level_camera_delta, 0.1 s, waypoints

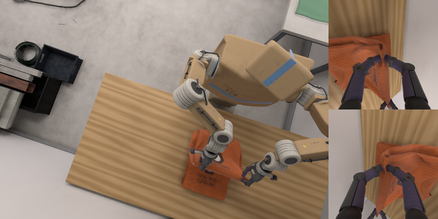R 191 959 -187, -12 84 -53, 19 55 82, 1, tips 0 -6 146, 0 12 146. L 408 959 -257, -21 84 -50, -33 -55 -77, 3, tips 0 9 146, 0 -10 147. Base. Camera 1216, 0 99 10, 100 0 0

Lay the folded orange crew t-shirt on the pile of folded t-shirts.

R491529473507501498499t500526484i500465478 L492529473506500498497t500474485i500538476 B500501500
